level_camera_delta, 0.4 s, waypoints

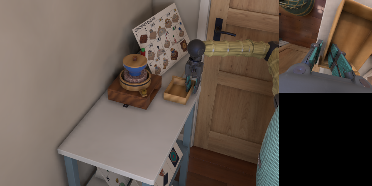R 271 1126 1544, 0 100 0, -92 0 39, 28. Camera 1158, 0 60 80, 100 0 0

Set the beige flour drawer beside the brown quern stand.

R500501500500500500472
